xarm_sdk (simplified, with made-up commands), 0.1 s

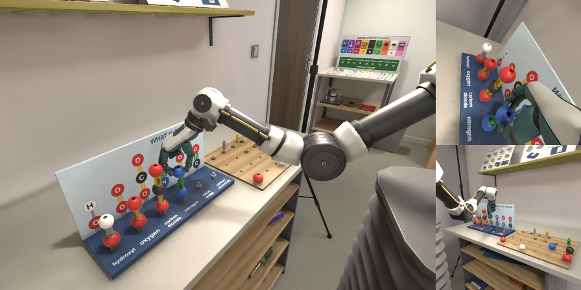R 641 -114 141, 0 0 -100, 86 50 0, 29, tips 15 25 124, 24 70 125, 5 69 125, -10 43 56, -22 42 51. Base. Camera 338 391 520, 29 -84 -46, -95 -32 -2
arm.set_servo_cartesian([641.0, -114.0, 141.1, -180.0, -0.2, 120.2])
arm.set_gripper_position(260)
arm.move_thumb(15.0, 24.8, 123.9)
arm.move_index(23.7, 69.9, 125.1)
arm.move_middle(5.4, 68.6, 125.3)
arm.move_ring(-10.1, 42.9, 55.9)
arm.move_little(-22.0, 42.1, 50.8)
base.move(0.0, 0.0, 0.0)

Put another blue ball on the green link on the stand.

arm.set_servo_cartesian([640.8, -115.1, 139.6, -180.0, -0.2, 120.2])
arm.set_gripper_position(132)
arm.move_thumb(17.3, 53.8, 113.9)
arm.move_index(21.7, 53.4, 120.3)
arm.move_middle(5.3, 54.9, 120.4)
arm.move_ring(-10.4, 42.3, 56.1)
arm.move_little(-21.6, 42.1, 50.7)
base.move(0.1, 0.2, 0.0)
